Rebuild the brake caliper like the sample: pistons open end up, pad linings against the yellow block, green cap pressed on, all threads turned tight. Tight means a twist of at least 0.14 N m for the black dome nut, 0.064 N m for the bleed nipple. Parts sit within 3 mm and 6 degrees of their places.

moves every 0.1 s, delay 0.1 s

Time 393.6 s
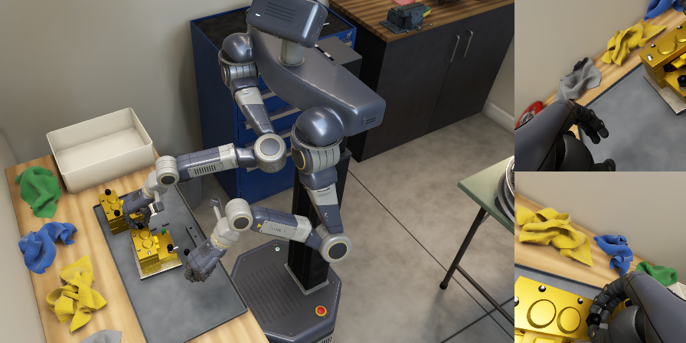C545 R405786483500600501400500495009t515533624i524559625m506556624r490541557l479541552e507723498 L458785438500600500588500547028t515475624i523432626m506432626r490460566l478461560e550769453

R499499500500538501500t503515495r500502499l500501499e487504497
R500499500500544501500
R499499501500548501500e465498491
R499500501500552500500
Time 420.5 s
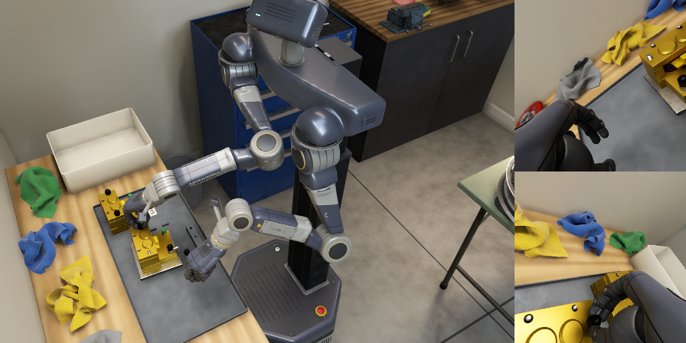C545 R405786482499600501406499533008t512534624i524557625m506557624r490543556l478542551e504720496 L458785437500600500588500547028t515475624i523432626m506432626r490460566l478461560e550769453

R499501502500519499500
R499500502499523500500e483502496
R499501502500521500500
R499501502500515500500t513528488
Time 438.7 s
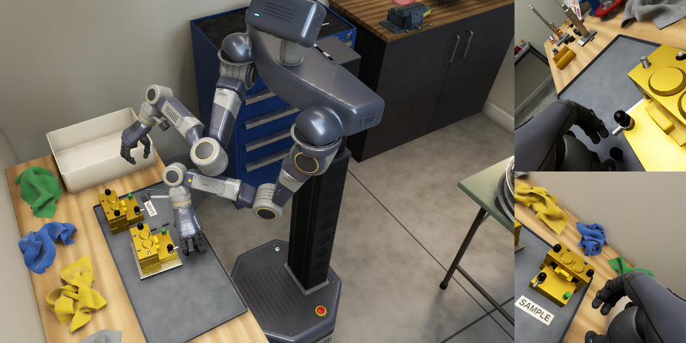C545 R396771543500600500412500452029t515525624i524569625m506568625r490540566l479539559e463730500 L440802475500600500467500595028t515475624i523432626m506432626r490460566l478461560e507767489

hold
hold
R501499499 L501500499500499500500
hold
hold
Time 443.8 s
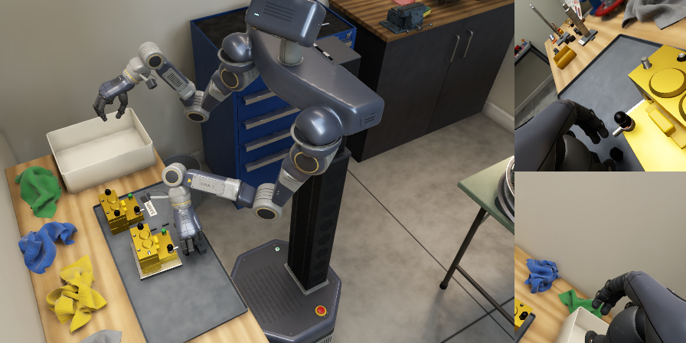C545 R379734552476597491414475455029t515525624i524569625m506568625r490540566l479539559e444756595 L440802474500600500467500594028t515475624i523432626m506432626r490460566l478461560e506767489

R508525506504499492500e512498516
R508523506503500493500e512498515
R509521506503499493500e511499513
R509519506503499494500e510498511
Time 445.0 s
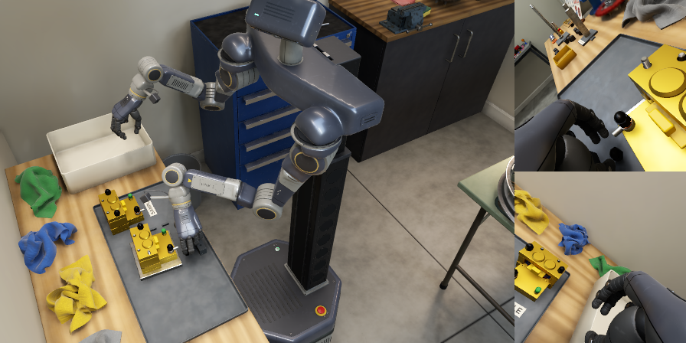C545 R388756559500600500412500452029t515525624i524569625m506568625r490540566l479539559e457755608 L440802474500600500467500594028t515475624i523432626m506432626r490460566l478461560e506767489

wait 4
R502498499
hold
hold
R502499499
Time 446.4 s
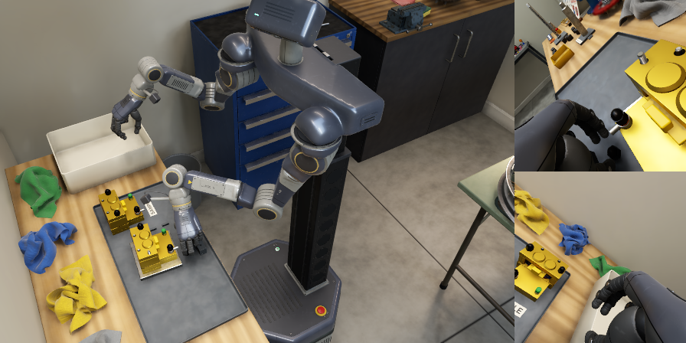C545 R388756558500600500412500452029t515525624i524569625m506568625r490540566l479539559e457755608 L440805474500600501468500595028t515475624i523432626m506432626r490460566l478461560e507768488

L501511499
L501507499
hold
hold
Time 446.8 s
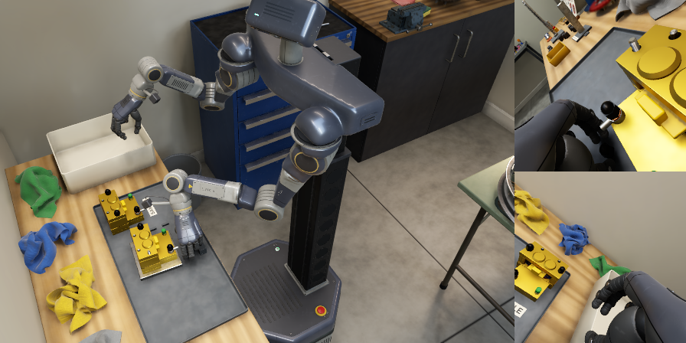C545 R388756558500600500412500452029t515525624i524569625m506568625r490540566l479539559e457755608 L439810474500600501468500595028t515475624i523432626m506432626r490460566l478461560e508768488

hold
hold
Lt500496501i500505500m500505500
Li500506500
Lt500495500i500506500m500506500
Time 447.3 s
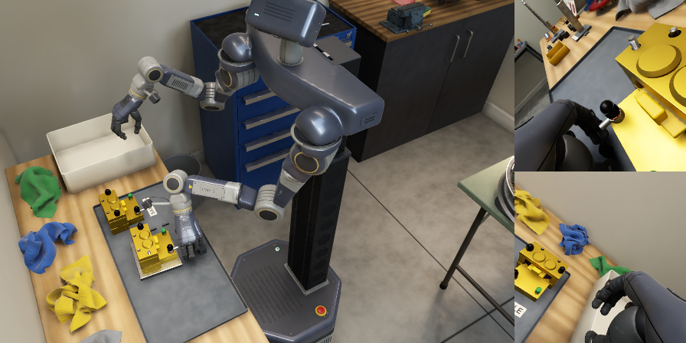C545 R388756558500600500412500452029t515525624i524569625m506568625r490540566l479539559e457755608 L440810474500600501468500595024t515473625i523434626m506434626r490460566l478461560e508768488

Lt500494500i500506500m500506500
Lt500494500i500506500m500506500
Lt500495500i500506500m500506500
Lt500498499i500503499m500501499
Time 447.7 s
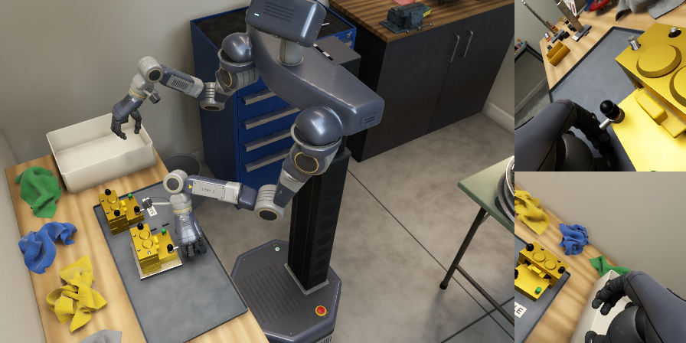C545 R388756558500600500412500452029t515525624i524569625m506568625r490540566l479539559e457755608 L440810474500600501468500595013t515469625i524440626m506441626r490460566l478461560e508768488

Lt501490497i499505498m500503498r500500499l500500499
Lt502482493i499508496m500506496r500500497l501500497
Lt503478492i498510496m499509496
Li498511496r500500497
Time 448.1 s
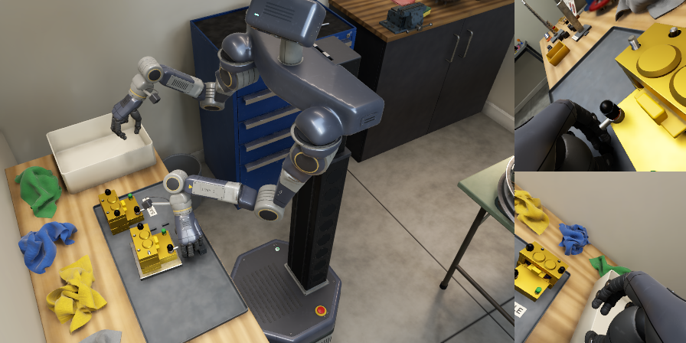C545 R388756558500600500412500452029t515525624i524569625m506568625r490540566l479539559e457755608 L440810474500600501468500595010t515466624i524441626m506442625r490460564l479461558e508768488

L502494500i497513495r500500497l501499497
L501487500
L500479499r500500497
L499472498500499501500r500500497l500500498e494495510
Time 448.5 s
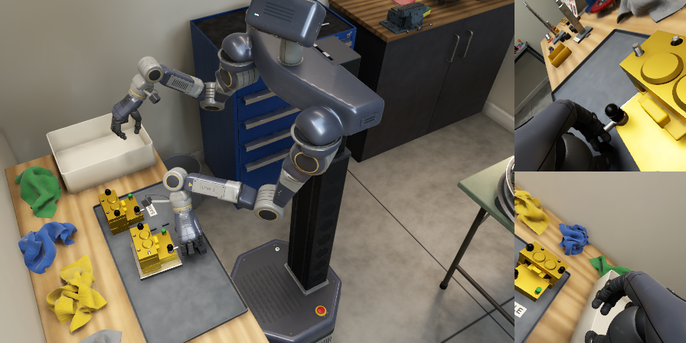C545 R388756558500600500412500452029t515525624i524569625m506568625r490540566l479539559e457755608 L440806474500600501468499595008t515465624i524441626m505443625r491460561l479460555e508768488

L497469497500497501500e491489524
L495468496500494500500t502482494r499499497l500500498e486484532
L491469493499490500500e478478532
L487472490499486499500e470471527
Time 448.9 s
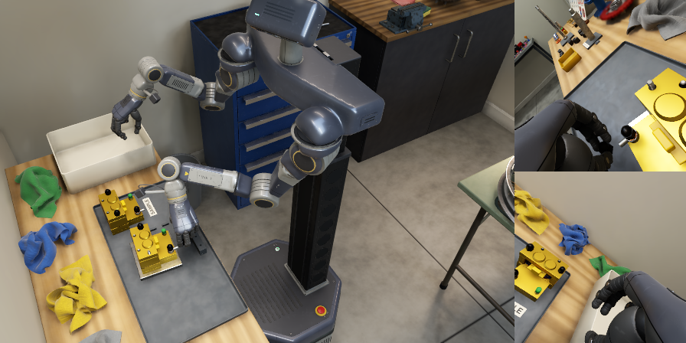C545 R388756558500600500412500452029t515525624i524569625m506568625r490540566l479539559e457755608 L437792473499600501462499592008t516465624i525441626m505443625r490459558l479460553e504763497

L479477484500479499500m501507497r500499499l500499499e458462517
L472482479500473500500e448454505
L470486477500471501500e446451491
L471490478500471501500i497513495r500499499l500499499e450451477
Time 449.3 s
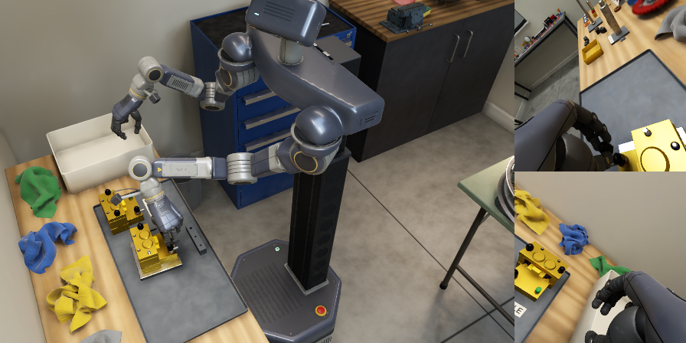C545 R388756558500600500412500452029t515525624i524569625m506568625r490540566l479539559e457755608 L426783466500600501432500574008t516465624i525441626m506443625r490458557l478459552e486747505

L476493482500476500500e461458469
L483495487500483500500e471467469
L491498492500489501500
L496501496500494501500
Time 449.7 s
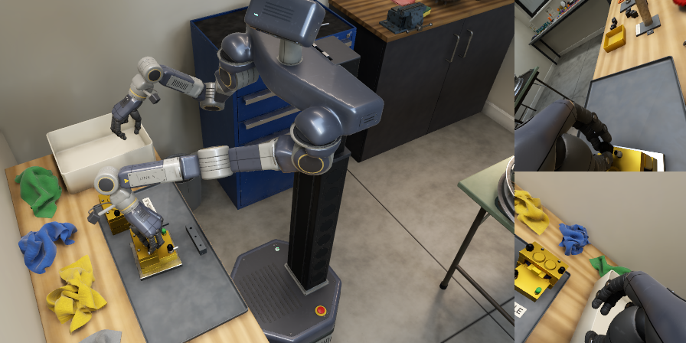C545 R388756558500600500412500452029t515525624i524569625m506568625r490540566l479539559e457755608 L416781458500600501412500548008t516465624i525441625m506443625r490458556l478458551e468729493

hold
L501500500
hold
hold
hold
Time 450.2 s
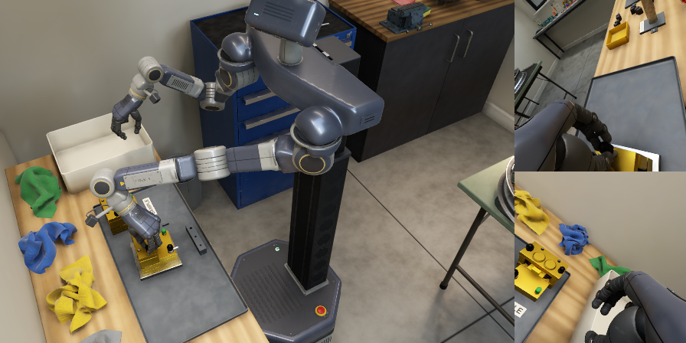C545 R388756558500600500412500452029t515525624i524569625m506568625r490540566l479539559e457755608 L415781458500600501411500545008t516465624i525441625m506443625r490458556l478458551e466726489

hold
hold
L503500499
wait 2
L502499500
hold
L500500501500500498500i496514495r500499500
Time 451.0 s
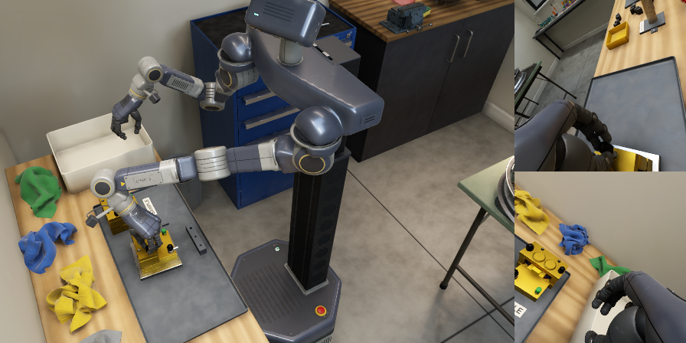C545 R388756558500600500412500452029t515525624i524569625m506568625r490540566l479539559e457755608 L416781458500600501411500545008t516465624i525441625m506443625r490458556l478458551e466726490

L498502502499500495500
L499503501499500495500
L501505500
L502506500
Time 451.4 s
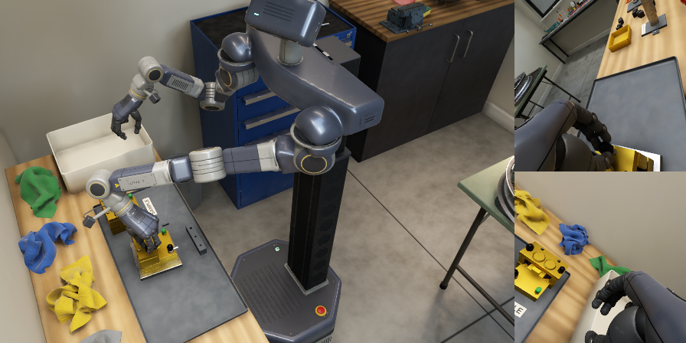C545 R388756558500600500412500452029t515525624i524569625m506568625r490540566l479539559e457755608 L415782458506600500411505545008t516465624i524441626m506443625r490457556l478458551e463722483

L502505500
L502503500
hold
hold
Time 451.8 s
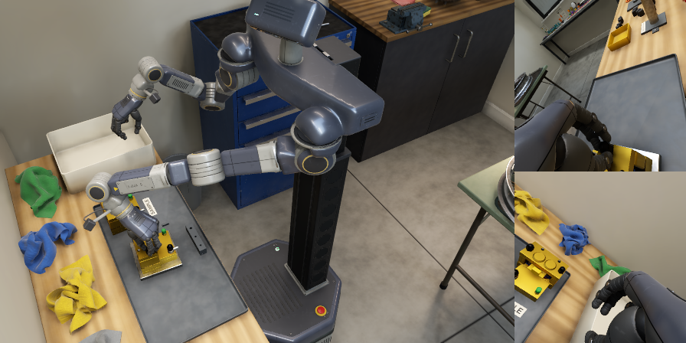C545 R388756558500600500412500452029t515525624i524569625m506568625r490540566l479539559e457755608 L415785458506600500411506545008t516465624i524440626m506443625r490457556l478458551e462721480

L501500500500506500500
L502501500500513500500
L502501500500522501500
L502501500500531501500e524532541
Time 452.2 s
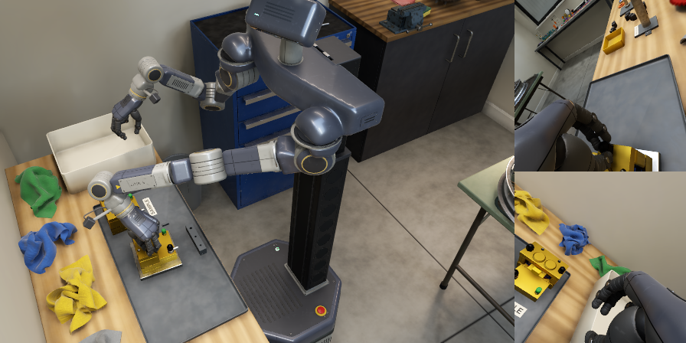C545 R388756558500600500412500452029t515525624i524569625m506568625r490540566l479539559e457755608 L415785458506600499415506553008t516465624i524440626m506443625r490457556l478458551e464724485

L502501500500540501500
L503501500500547500500
L503501500500553500500
L503501500500557500500
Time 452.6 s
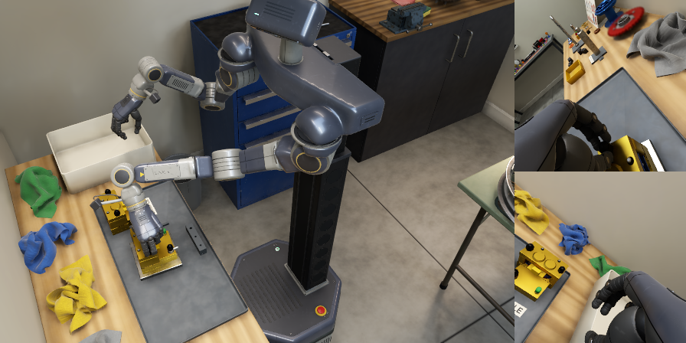C545 R388756559500600500412500452029t515525624i524569625m506568625r490540566l479539559e457755608 L415785458504600497458505590008t516465624i524440626m506443625r490457556l478458551e478741501

L503501500499558501500e551542502
L503501500499558501500
L503501499499557500500i497516494
L503501499500556500500
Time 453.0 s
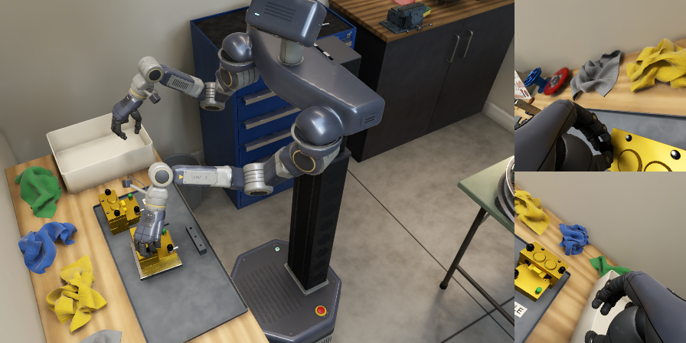C545 R388756558500600500412500452029t515525624i524569625m506568625r490540566l479539559e457755608 L416785458500600495541505591008t516465624i524440626m506443625r490457556l478458551e500759502

L503501499500555500500
L502500499500554501500
L502500499500553501500
L502500499500553501500e482497482
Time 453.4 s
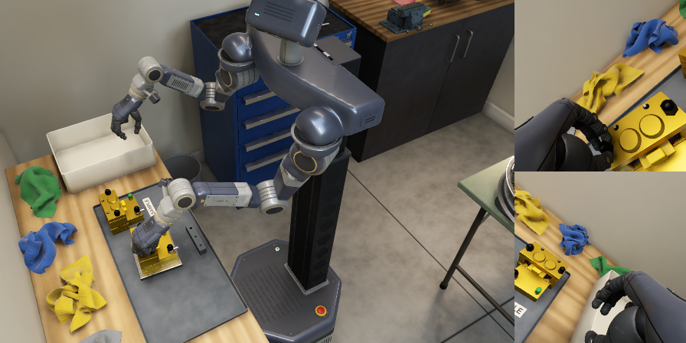C545 R388756558500600500412500452029t515525624i524569625m506568625r490540566l479539559e457755608 L416785458496600497595505531008t516465624i525441626m506443625r490457556l478458551e508767492

L502501499500553501500
L502501499500555501500
L501500499500557500500t501482493i497511496m500508496e457479472
L501500499500558500500
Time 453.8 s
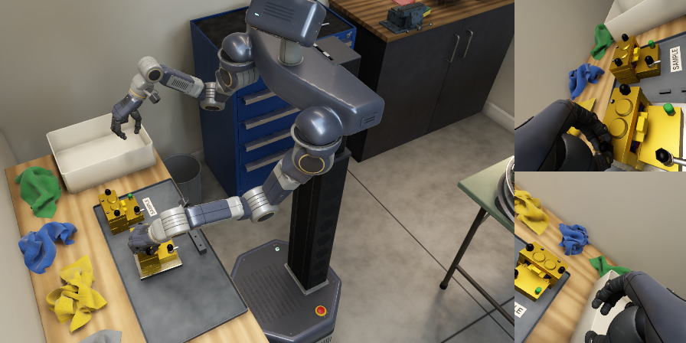C545 R388756558500600500412500452029t515525624i524569625m506568625r490540566l479539559e457755608 L415785457494600501587506452008t516465624i525441626m506443625r490457556l478458551e497764483

L501500499500558501500
L501500500500556501500
L501500500500553500500
L500500500500549500500
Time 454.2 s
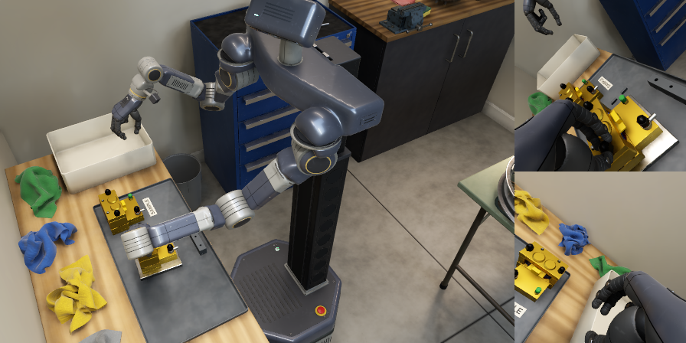C545 R388756558500600500412500452029t515525624i524569625m506568625r490540566l479539559e457755608 L415785457496600505518505402008t516465624i526441626m506443625r490457556l478458551e480751468

L501500500500543500500
L502500500500532500500
L502500499501521500500
L503500499501510501500
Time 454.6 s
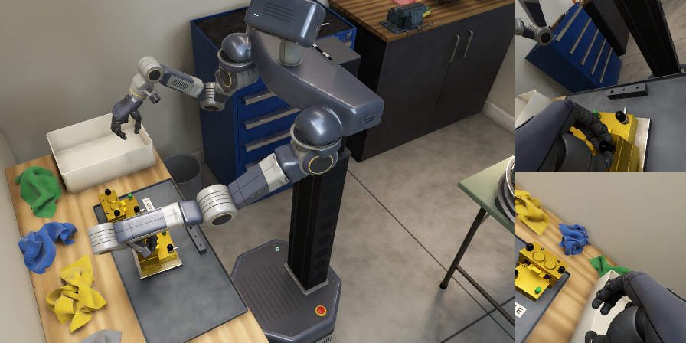C545 R388756558500600500412500452029t515525624i524569625m506568625r490540566l479539559e457755608 L415785458501600506456505411008t516465624i526441626m506443625r490457556l478458551e469734458

hold
hold
L502499500499498500500t501488496i497508497m500506497
L502499500499495500500t500497499i499502499m500502499
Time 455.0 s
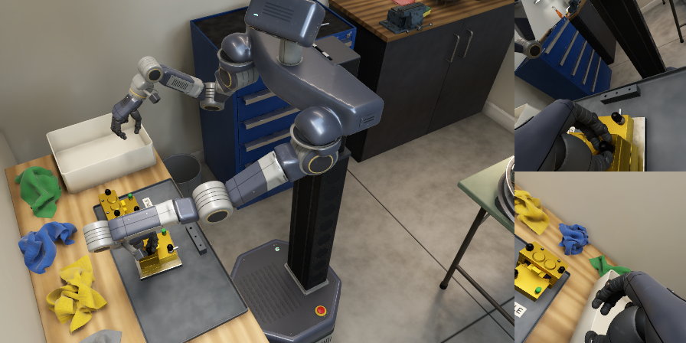C545 R388756558500600500412500452029t515525624i524569625m506568625r490540566l479539559e457755608 L415785457500600507447506415008t516464624i526441626m506442625r490457556l478458551e468731457

L502498499498491500500t500501500i500499500m500499500
L503497499498485500500t500503500i500498500m500498500
L503497499498476500500t501504500i500498500m500497500e511522512
L503498499498468500500t500506500i500495499m500495499r500500501l500500501
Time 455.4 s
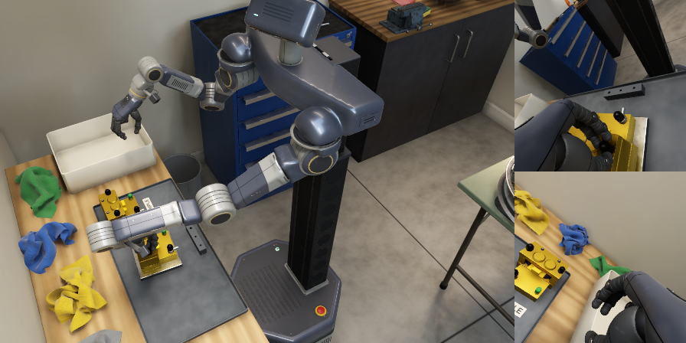C545 R388756558500600500412500452029t515525624i524569625m506568625r490540566l479539559e457755608 L415785457500600504459504409012t516466624i526438626m506439626r490457556l478458551e470736459

L503499499498458500500t500507500i500492499m500492499r500502503l500502504
L502500500499450499500i498493499m500493499r500503504l500501503
L502500500499448499500i498497500m500496500r500502506l501502505
L503500499499447499500t499502500m500500501r500501504l500500503e528528531
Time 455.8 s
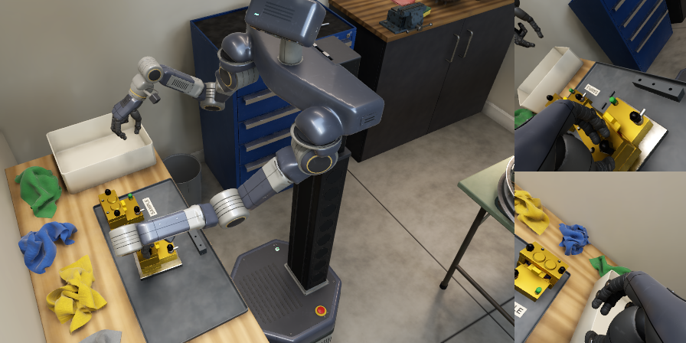C545 R388756558500600500412500452029t515525624i524569625m506568625r490540566l479539559e457755608 L415784457499600501520501402026t516473624i525431625m506432625r490459559l478460554e479750468

L503500500500447499500i499502500m500501500l500500503
L503499500500447499500m500501500r500500502l500500502
L502499500500447500500r500500502
L502499500500447500500e531514524
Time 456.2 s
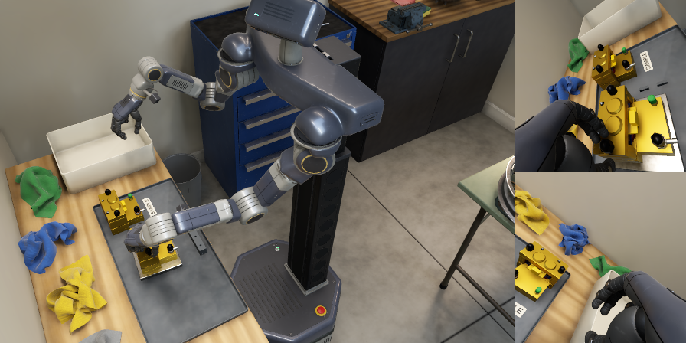C545 R388756558500600500412500452029t515525624i524569625m506568625r490540566l479539559e457755608 L416784457501600500585500447028t515475624i524432625m506431625r490460563l478460557e493762481

L502500501500447500500r500500502l501500501
L501500501500447500500
L500499501500447500500
L500500502500447500500l500501501e496491524
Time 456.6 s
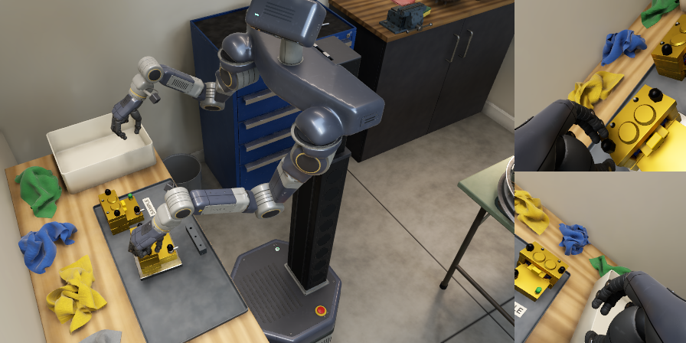C545 R388756558500600500412500452029t515525624i524569625m506568625r490540566l479539559e457755608 L416784457500600500597500526028t515475624i523432625m506431625r490460565l479460559e505766490

L500500502500447499500
L501500502500446499500
L501500501500446499500
L500500501500448499500
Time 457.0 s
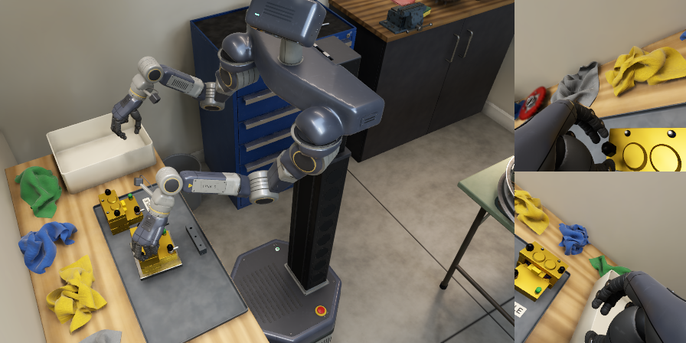C545 R388756558500600500412500452029t515525624i524569625m506568625r490540566l479539559e457755608 L416784457499600501547500588028t515475624i523432625m506431625r490460566l479461560e500761500

L500500500500451499500
L500500500500457499500
L501501500500468500500
L501501500500478500500
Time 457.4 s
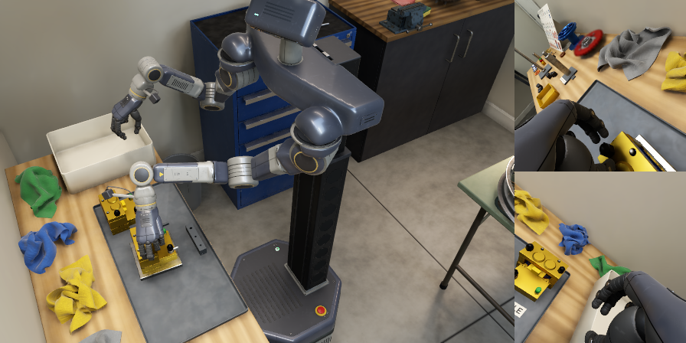C545 R388756558500600500412500452029t515525624i524569625m506568625r490540566l479539559e457755608 L415785458500600500476500597028t515475624i523432625m506431625r490460566l479461560e485748502

L502500500500488500500
hold
hold
hold
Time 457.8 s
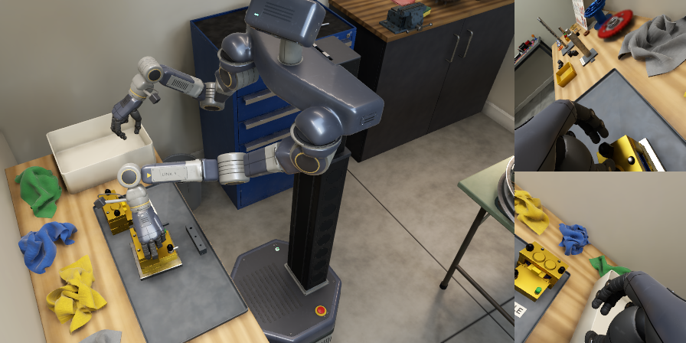C545 R388756558500600500412500452029t515525624i524569625m506568625r490540566l479539559e457755608 L415785458500600500456500590028t515475624i523432625m506431625r490460566l479461560e480743501

Lt500497500i500504500m500505500
L501500499500501500500
Li500504500m500505500
L501499500500502500500t500497501i500504500m500505500
L501499500500503500500i500504500m500505500
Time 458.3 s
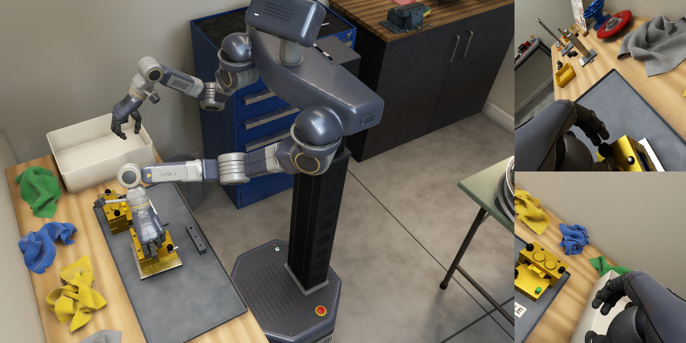C545 R388756558500600500412500452029t515525624i524569625m506568625r490540566l479539559e457755608 L415785458500600500457500590021t515472624i523436625m506436625r490460566l479461560e480743501

L501500500500505500500t500497500i500504500m500505500
L502500499500508500500t500495500i500505500m500505500
L502499500500512500500t500494500i500505500m500501500e509507505
L501499500500520501500t500499500i500505500m500499500
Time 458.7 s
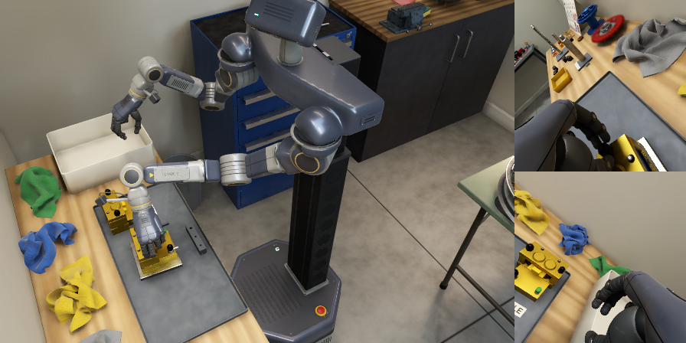C545 R388756558500600500412500452029t515525624i524569625m506568625r490540566l479539559e457755608 L415785458500600500464500593014t515470625i524440625m506441626r490460566l479461560e482745501

L502500500500529501500t500496498i500502499m500503498
L502500500500540500500t500489496i499503498m500508497r500500498l500499498
L502500499500549500500t500482494i498506497m499509496r500500497l501500497
L502500499500553500500i498508497
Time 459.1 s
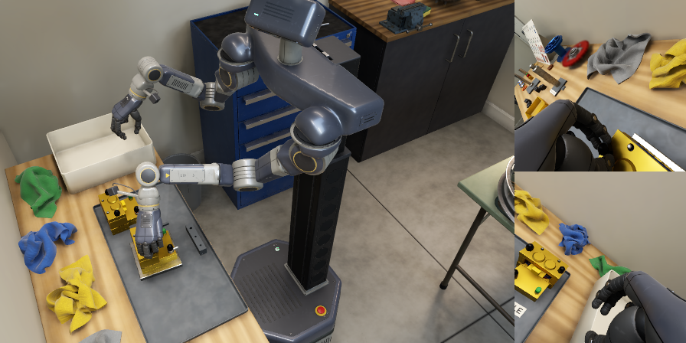C545 R388756558500600500412500452029t515525624i524569625m506568625r490540566l479539559e457755608 L415785458500600500508500600011t516468624i524442625m507442625r490460565l479461559e492754503

L502499499500554500500r500500497l501499497e528522485
L502499499500554500500m500508497r500500497l501500497
L502499499500553501500
L502499499501553501500r500500497l500500498
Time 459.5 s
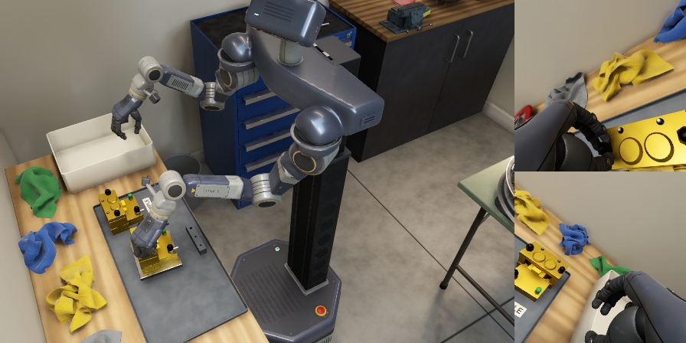C545 R388756558500600500412500452029t515525624i524569625m506568625r490540566l479539559e457755608 L415785458501600500578499562010t517467624i523442625m506442625r491460562l479460555e504764496

L502499499501553500500
L501499499501554500500t498485495r499499497l500499498e478494482
L501500499501554501500
L502499499501554501500
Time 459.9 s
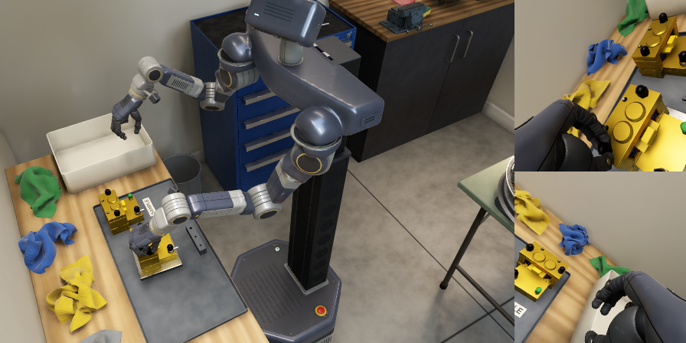C545 R388756558500600500412500452029t515525624i524569625m506568625r490540566l479539559e457755608 L415786458501600499599499486010t517467624i523442625m506442626r491460559l479460553e501765487

L502499499501554500500r500499499l500499499
L501499499501553500500e463475472
L501499499501553500500
L501499500501554500500r500499499l500499499
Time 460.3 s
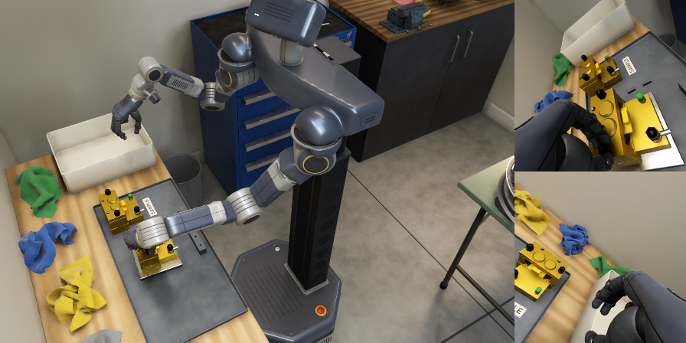C545 R388756558500600500412500452029t515525624i524569625m506568625r490540566l479539559e457755608 L415786458500600499557500418010t516467624i523443625m506442626r490459557l479459552e486757476

L501499500500553500500
L501499499500549500500
L502499499500543500500
L502499500500532500500
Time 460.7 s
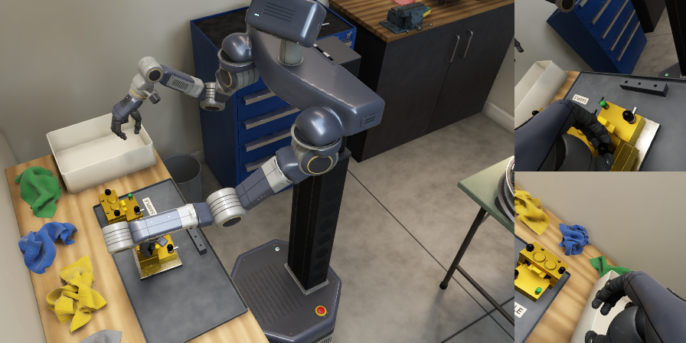C545 R388756558500600500412500452029t515525624i524569625m506568625r490540566l479539559e457755608 L415786458500600500481500402010t516467624i523443625m506442626r490458556l478458551e474744463

L502498500500522499500
L502498500500511499500
L502499500500503500500t498486495i499505498r499499499
Lt497489496i500503498m500506497
